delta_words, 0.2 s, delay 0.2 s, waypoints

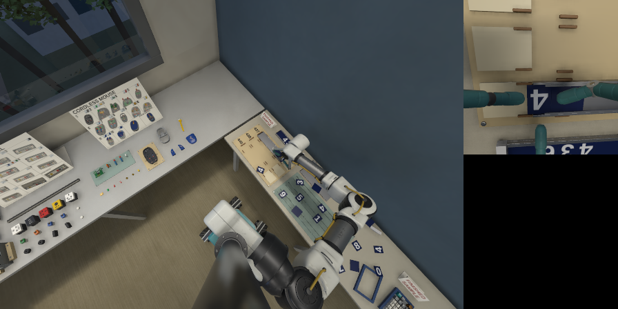R 322 1136 417, -4 99 11, -12 -11 99, 46, tips 0 -29 168, 25 15 168, -25 15 168. Base. Camera 1145, 0 93 36, 100 0 0

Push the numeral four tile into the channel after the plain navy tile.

R right 12 down 20 away 7 tipnear 3 cw 1 tipright 6t500500500i500500500m500500500 B500500500
